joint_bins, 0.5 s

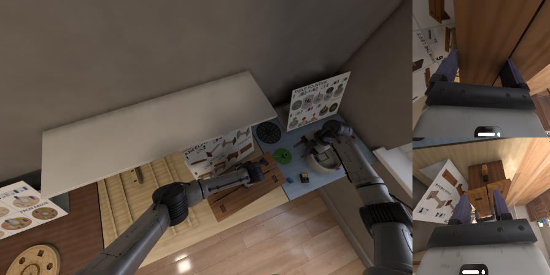R joints 16 48 -17 73 -109 91 65, 439 -477 281, -13 36 -93, -93 -37 -2, 45. L joints 36 -15 -85 59 27 -81 11, 357 -190 201, 12 5 -99, -91 -38 -13, 84. Torso joints 723. Base. Head -5 66. Camera 219 -5 1009, 41 -4 -91, -9 -100 0

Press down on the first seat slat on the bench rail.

128 128 128 128 128 128 128 122 128 128 128 130 128 127 128 255 128 128 128 128 128 128
